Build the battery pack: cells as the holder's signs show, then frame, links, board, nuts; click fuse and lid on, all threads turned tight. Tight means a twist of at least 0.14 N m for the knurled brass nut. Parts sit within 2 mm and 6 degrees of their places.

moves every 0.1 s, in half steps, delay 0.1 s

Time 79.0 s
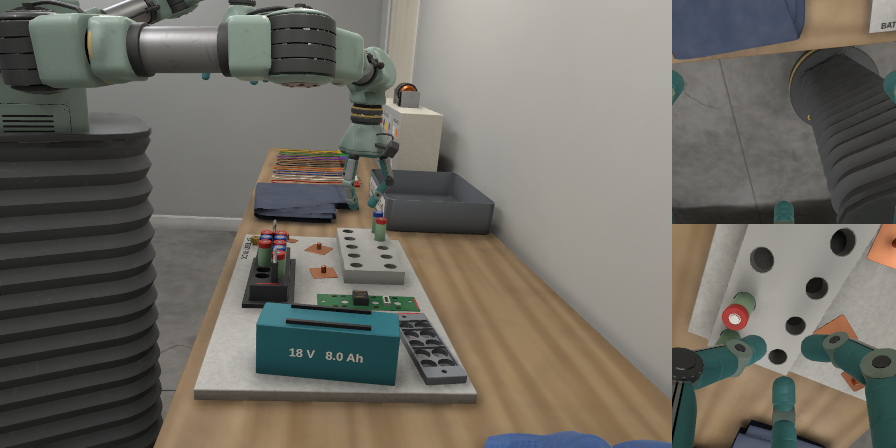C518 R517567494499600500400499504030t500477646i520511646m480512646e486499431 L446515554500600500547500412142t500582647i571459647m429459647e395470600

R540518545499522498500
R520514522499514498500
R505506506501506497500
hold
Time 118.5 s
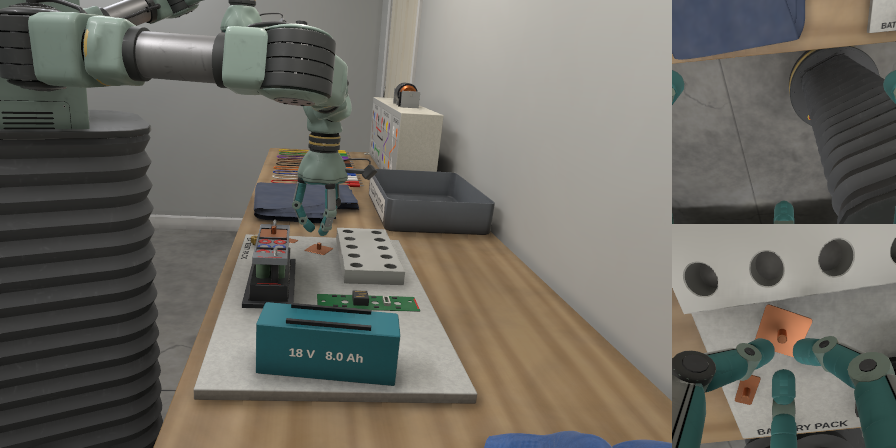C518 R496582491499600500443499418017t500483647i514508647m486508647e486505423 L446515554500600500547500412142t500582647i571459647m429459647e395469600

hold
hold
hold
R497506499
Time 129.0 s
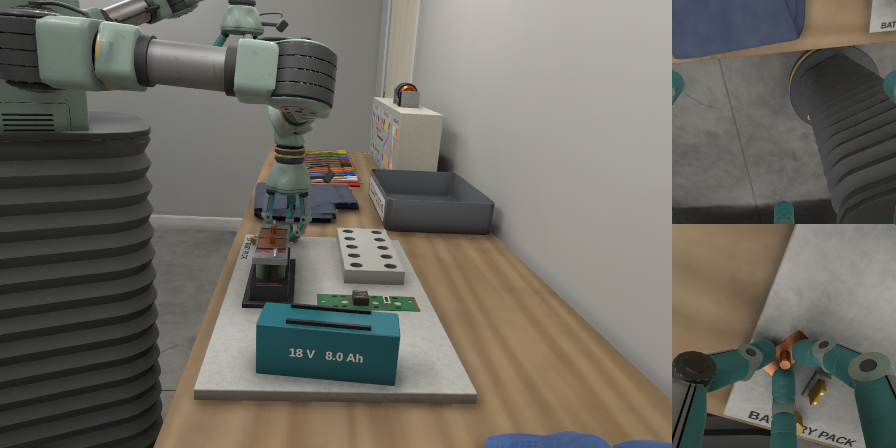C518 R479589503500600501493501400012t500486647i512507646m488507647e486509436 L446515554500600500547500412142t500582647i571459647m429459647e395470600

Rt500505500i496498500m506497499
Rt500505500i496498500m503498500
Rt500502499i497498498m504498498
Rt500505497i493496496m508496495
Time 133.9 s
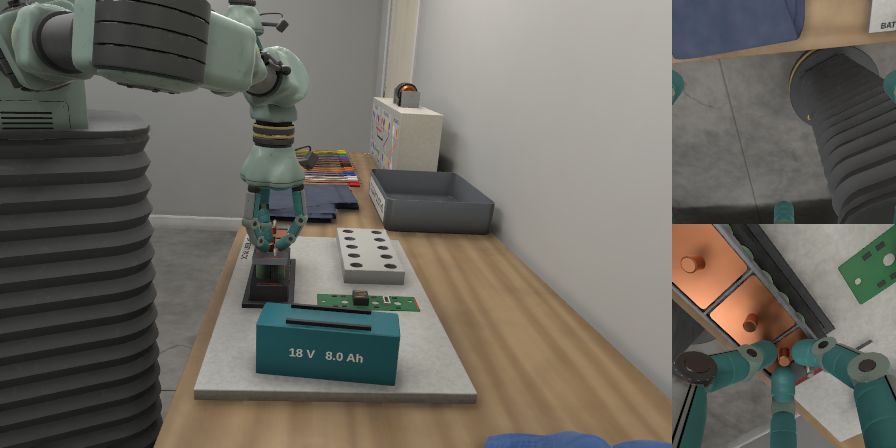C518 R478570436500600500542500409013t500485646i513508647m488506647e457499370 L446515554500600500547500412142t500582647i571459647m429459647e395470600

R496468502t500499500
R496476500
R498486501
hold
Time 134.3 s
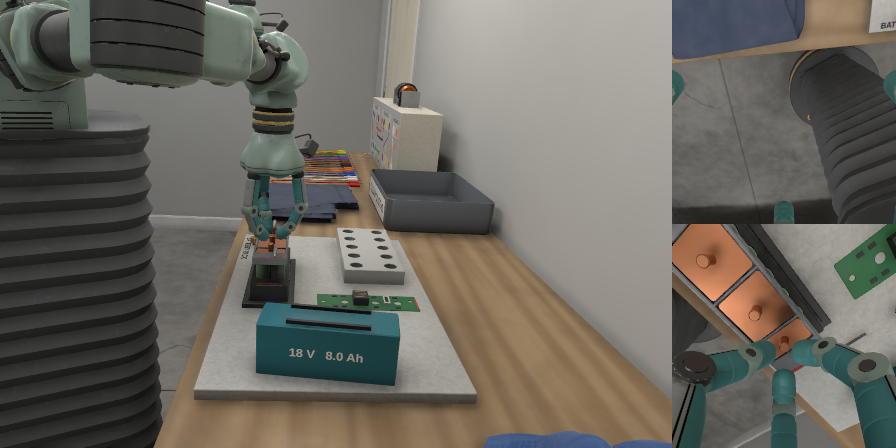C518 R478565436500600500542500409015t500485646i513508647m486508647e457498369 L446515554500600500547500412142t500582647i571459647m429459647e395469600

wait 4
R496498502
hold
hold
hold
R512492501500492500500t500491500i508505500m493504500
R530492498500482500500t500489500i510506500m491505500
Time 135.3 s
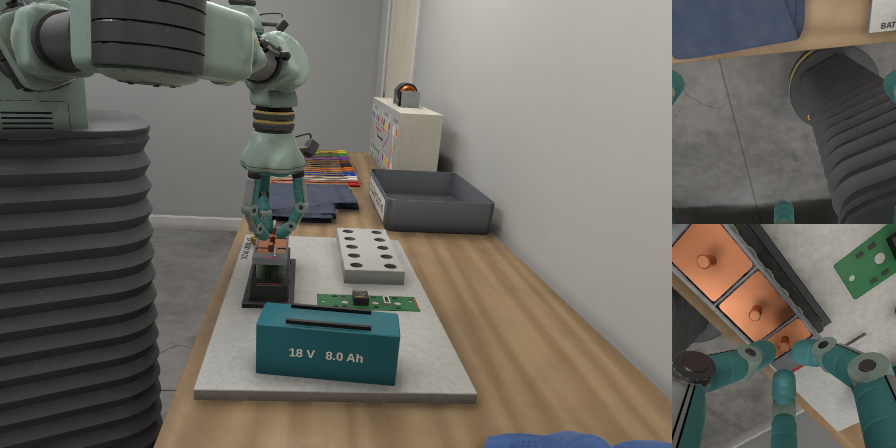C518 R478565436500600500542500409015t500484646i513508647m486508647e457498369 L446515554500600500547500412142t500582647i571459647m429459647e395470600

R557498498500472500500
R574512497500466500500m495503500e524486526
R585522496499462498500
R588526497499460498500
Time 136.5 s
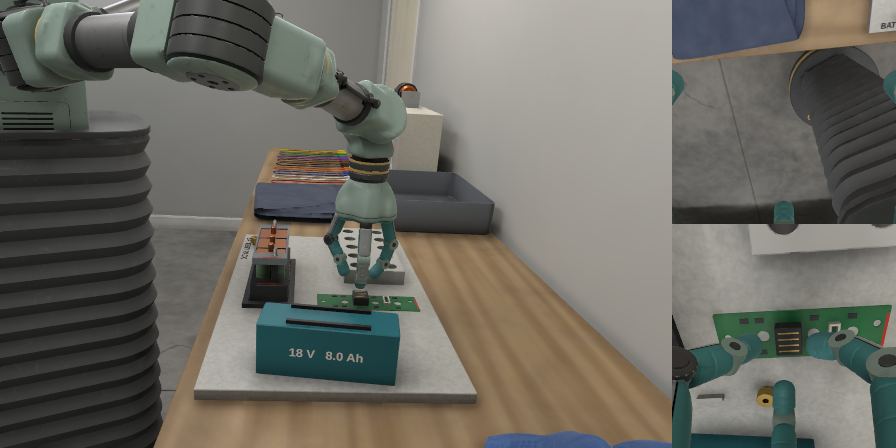C518 R514582434499600500587501451038t500474646i523513647m477514647e470499384 L446515554500600500547500412142t500582647i571459647m429459647e395470600

R496500500501498497500
R496496500
hold
hold
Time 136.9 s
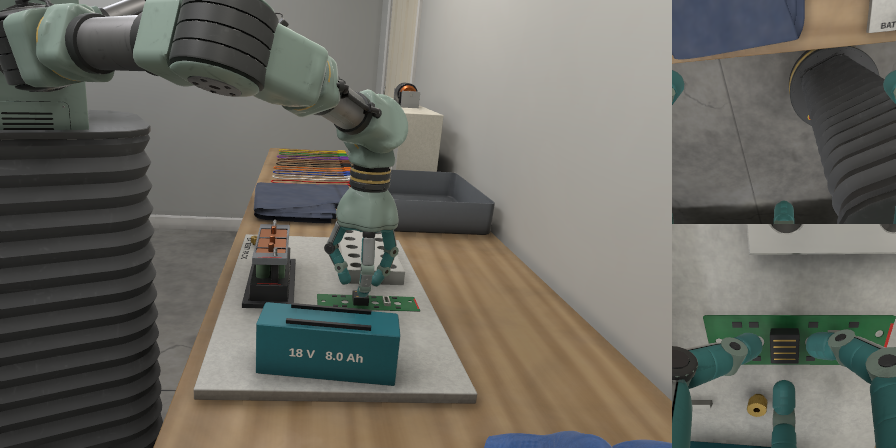C518 R514584434500600500589500455038t500474646i523513647m477514647e470499384 L446514554500600500547500412142t500582647i571459647m429459647e395470600

hold
R498506501
R498516501
R496522500
R496520502
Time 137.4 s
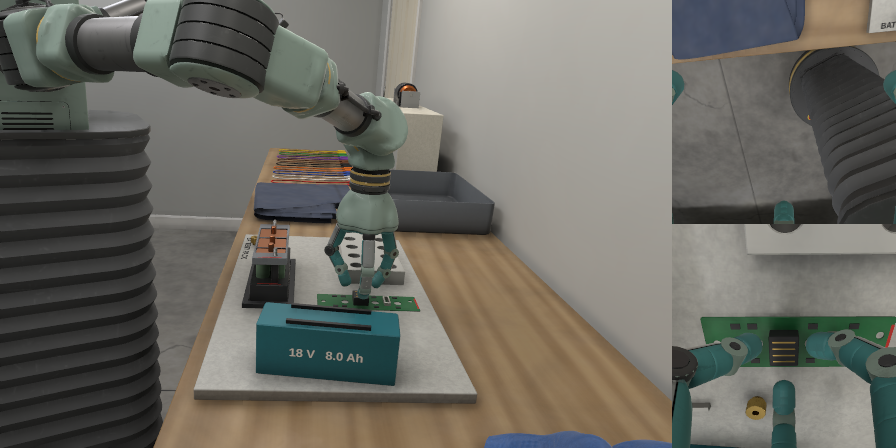C518 R514585434500600500589500454038t500474646i523513647m477514647e470500384 L446515554500600500547500412142t500582647i571459647m429459647e395470600

R496514502
R498508501
R497502499
hold
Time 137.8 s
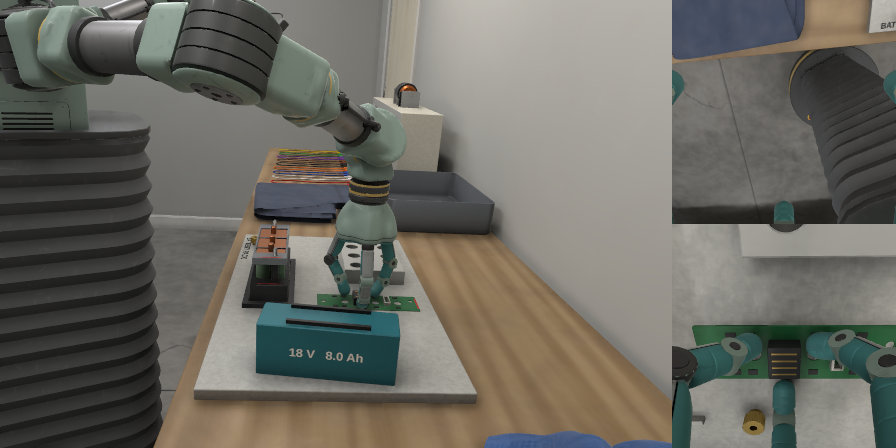C518 R514589434500600500589500454038t500474646i523513647m477514647e471502385 L446515554500600500547500412142t500582647i571459647m429459647e395470600

hold
Rt500504500i496497500m504498500
hold
Rt500504500i496498500m504498500
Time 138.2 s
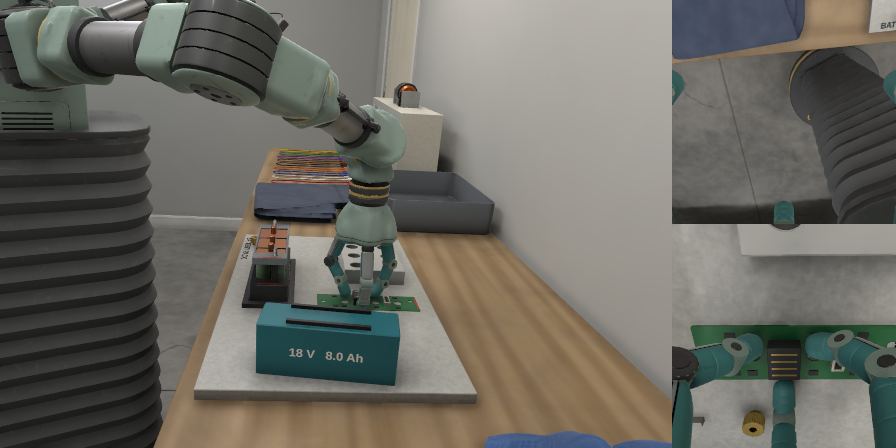C518 R514589434500600500589500454034t500476646i522512647m478513647e471502385 L446515554500600500547500412142t500582647i571459647m429459647e395470600

Rt500499500i499500500m501499500
Rt500503499i495497498m505497498
Rt500507498i491495496m509495496
Rt500509497i489493495m511494495
Rt500506498i492495496m507496497
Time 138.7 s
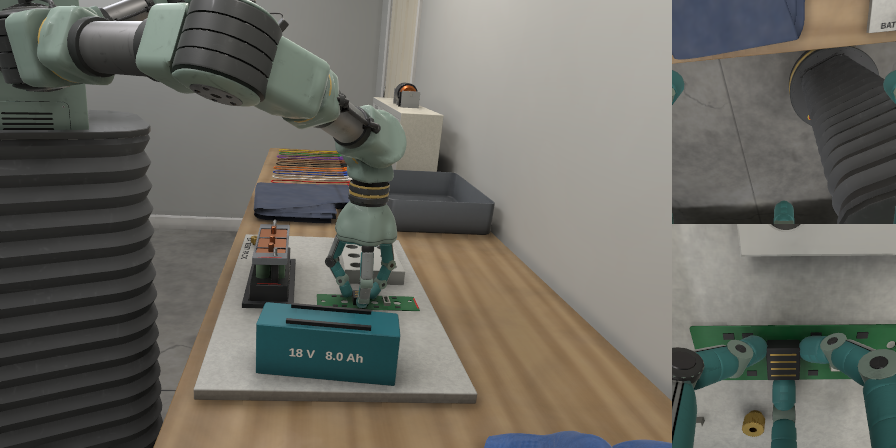C518 R514589434500600500589500454026t500478646i518510646m482510646e471502385 L446515554500600500547500412142t500582647i571459647m429459647e395470600

Rt500506498i492495496
hold
Rm507496497
Rt500507497i491495496
Ri491494496
hold
R496484502m508495496
R496458502
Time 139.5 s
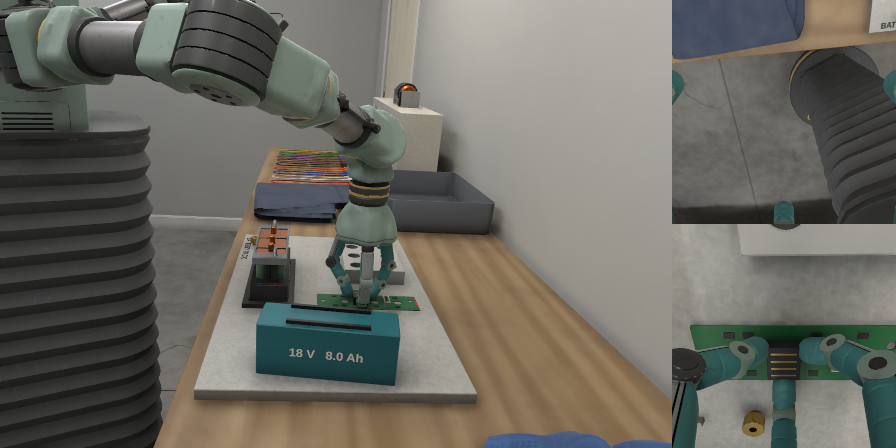C518 R514589434500600500589500454025t500479646i517510646m483510645e471502385 L446515554500600500547500412142t500582647i571459647m429459647e395470600

R496440502500506500500
R493434504500520500500
R487442504500532500500
R479448508500542500500
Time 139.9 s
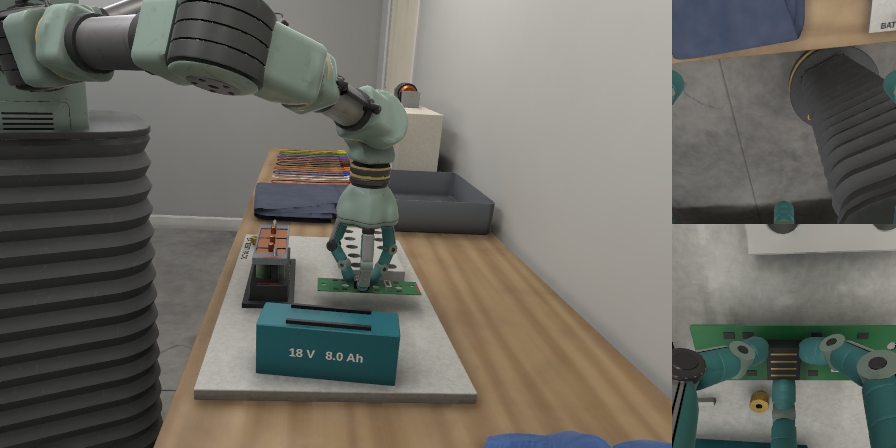C518 R514581434500600500587500451024t500479646i517510646m483510645e469499383 L446515554500600500547500412142t500582647i571459647m429459647e395470600

R472456512498544501500e497480499
R466460517498546501500
R460464518500546500500
R456470520500546500500
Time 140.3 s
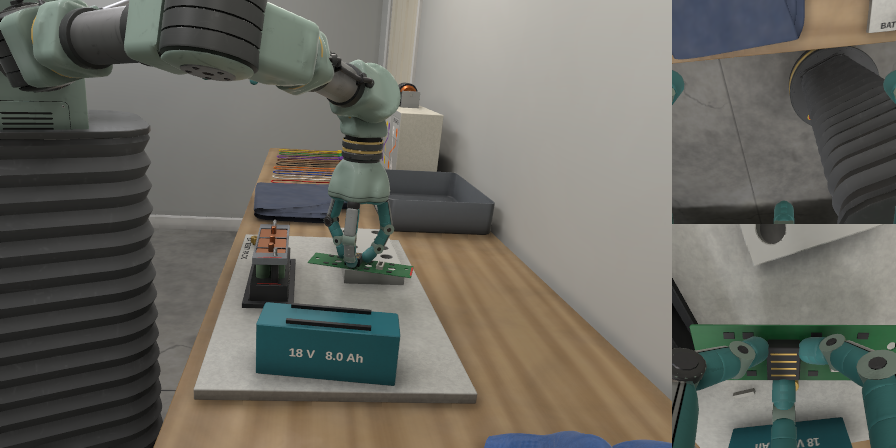C518 R510573436500600500571500429024t500479646i517510646m483510645e468495382 L446514554500600500547500412142t500582647i571459647m429459647e395469600

R454474520500546500500
R454476520500546500500
R454478520500546500500
R453478521500546500500
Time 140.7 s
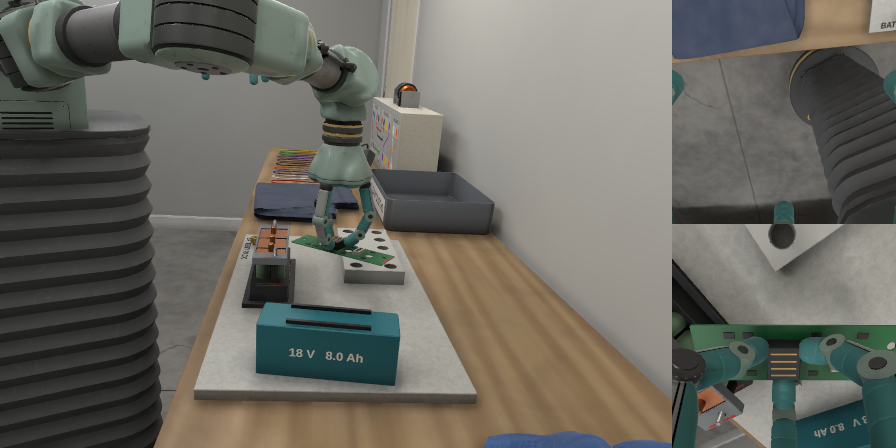C518 R502568440500600500547500412024t500479646i517510646m483510645e467495380 L446515554500600500547500412142t500582647i571459647m429459647e395469600

R453480521500544500500
R453480521500546500500t500507497i492493496m508496497
R453480521501546502500
R453480521501546502500
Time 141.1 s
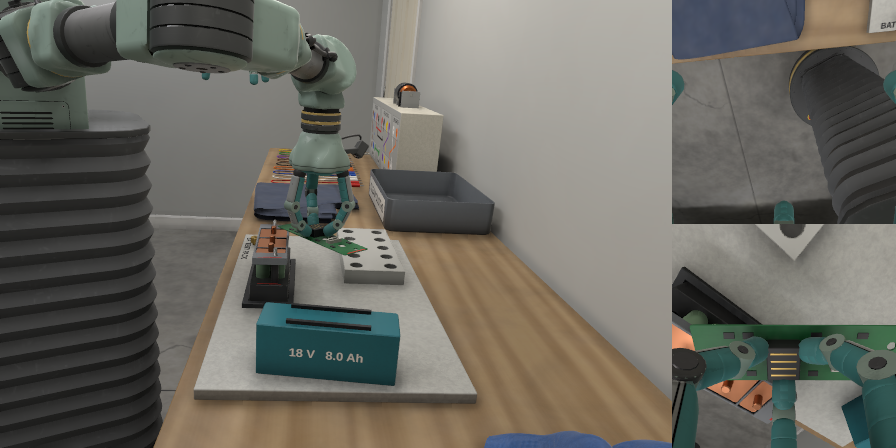C518 R494565443501600500520500402024t500479646i517510646m483510645e466494379 L446515554500600500547500412142t500582647i571459647m429459647e395469600

R453482521500546500500
R453484521500546500500
R451488522498546501500
R451496522500544500500
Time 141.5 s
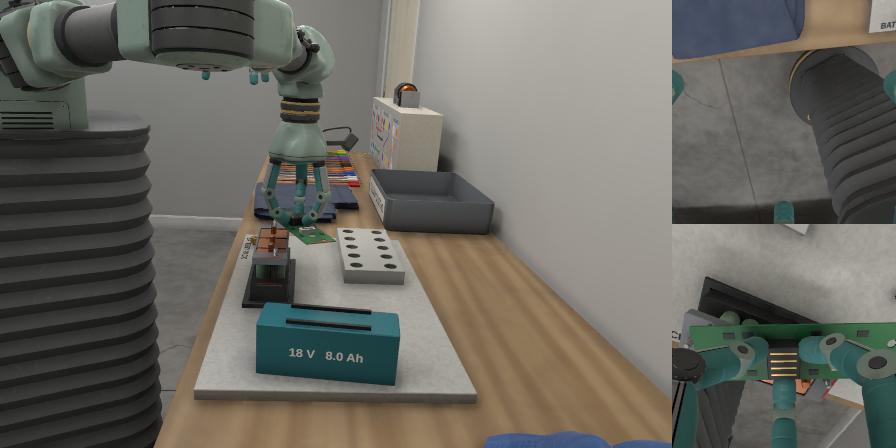C518 R486562447500600500491500400024t500479646i518510646m483510646e466494380 L446515554500600500547500412142t500582647i571459647m429459647e395469600

R456508520500544500500e512502514
R467522514500544500500e511506513
R478524509501536502500
hold
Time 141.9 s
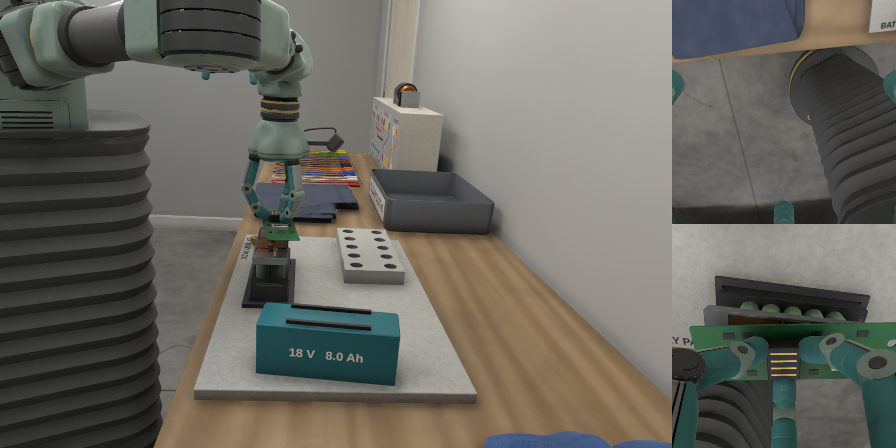C518 R478563451500600500463500407024t500479646i518510646m483510646e468495382 L446514554500600500547500412142t500582647i571459647m429459647e395469600

R495502503
hold
hold
R496498502499500498500
R496500502496502497500
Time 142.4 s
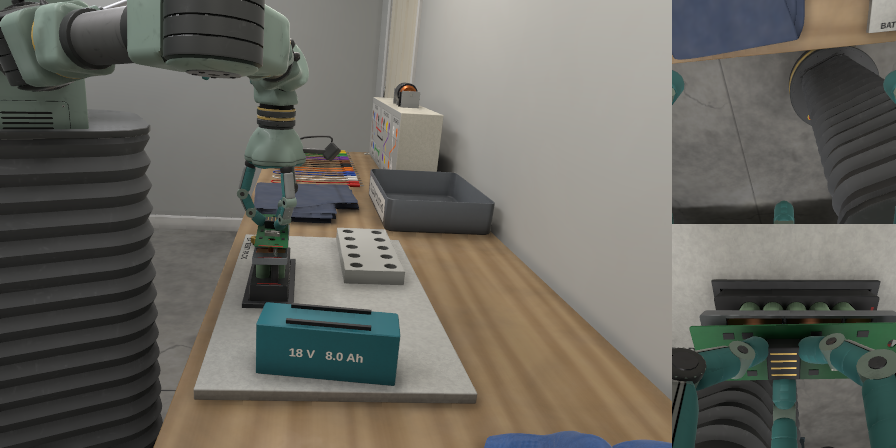C518 R477566451500600501455500411024t500479646i518510646m483510646e468496382 L446515554500600500547500412142t500582647i571459647m429459647e395469600

R496504500
R496508500496502497500
R496510500
R496510502
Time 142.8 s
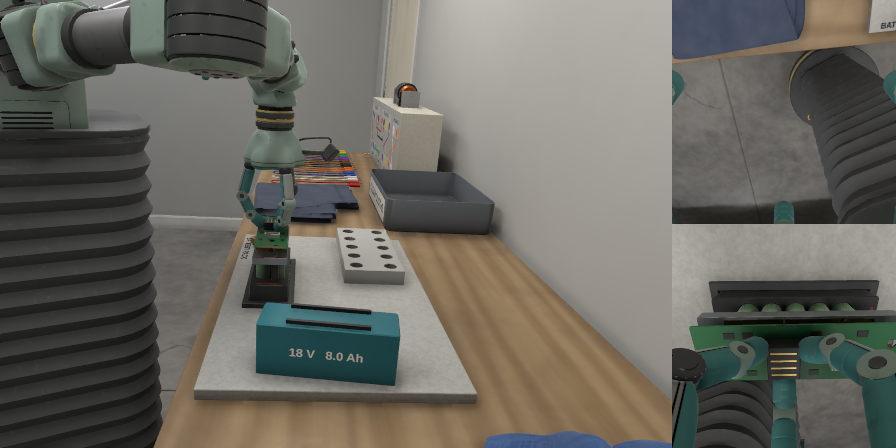C518 R477567451501600499454499411024t500479646i518510646m483510646e469496383 L446515554500600500547500412142t500582647i571459647m429459647e395469600

R498510501
R498510501
R497508499t500504499i495497498m503498499
Rt500501500i499500500m501500500
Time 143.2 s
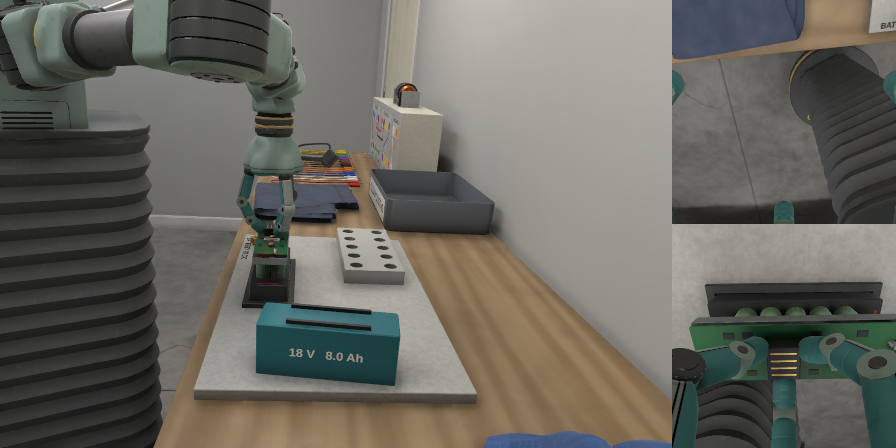C518 R477569451501600498454499411024t500479646i518510646m483510646e469497384 L446515554500600500547500412142t500582647i571459647m429459647e395469600

Rt500498500i501501500m499501500
Rt500497500i503501500m498501500
R498498501m498501500
Rm498501500
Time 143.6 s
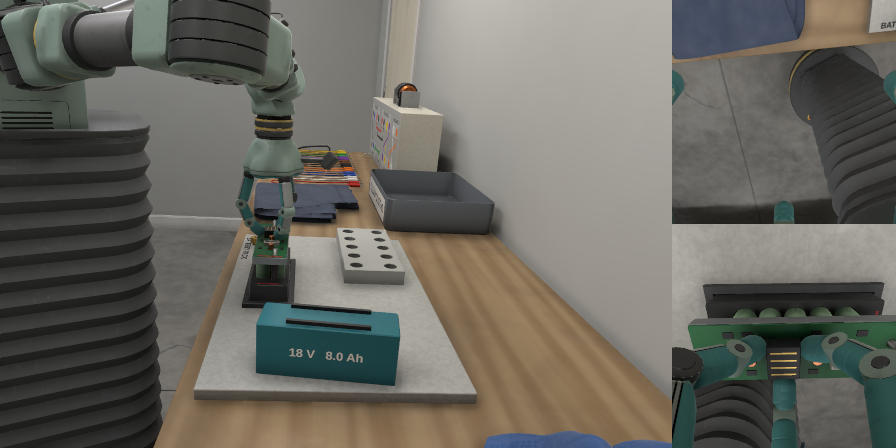C518 R477570451501600498454499411029t500476646i520511646m482511646e469497383 L446515554500600500547500412142t500582647i571459647m429459647e395469600

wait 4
Rt500499500i501501500m498501500
hold
Rt500499500i501501500
hold
Rt500499500i501501500m499500500
hold
R496492502
R496472500
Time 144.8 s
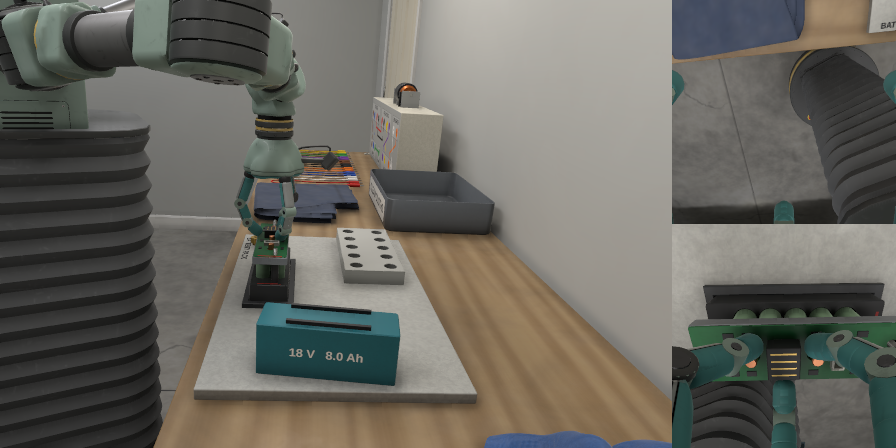C518 R477570451501600498454499411035t500474646i522513646m478513646e469497384 L446515554500600500547500412142t500582647i571459647m429459647e395469600

R496448502500498500500t500503500i497498500m502499500
R495434507500484500500t500502499i497498499
R493434517500464500500t500505499i493496498m507496498
R484454539500446500500t500499500i499500500m500500501
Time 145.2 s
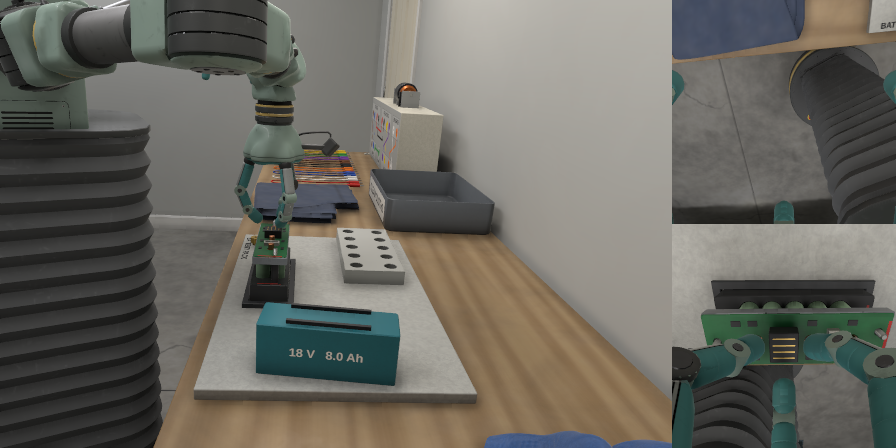C518 R477563451501600499457499410032t500476646i521512646m479512646e469494383 L446515554500600500547500412142t500582647i571459647m429459647e395469600

R477480563500432500500t500502500i497498499m503498499
R472510583500420500500t500500501i502501501m499501501
R468530594501410502500t500501500i498499500m502499499
R466542597501402502500t500500501i502501501m499501501e549496612
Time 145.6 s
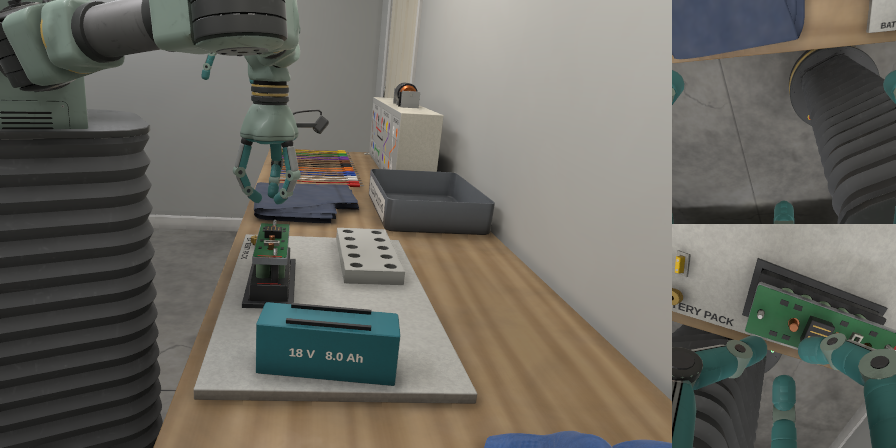C518 R474558461502600499495499400027t500478646i518510645m482511646e474490392 L446514554500600500547500412142t500582647i571459647m429459647e395469600

R466544597501400502500
R466546597500400500500
R467550595501402502500
R470560584501402502500
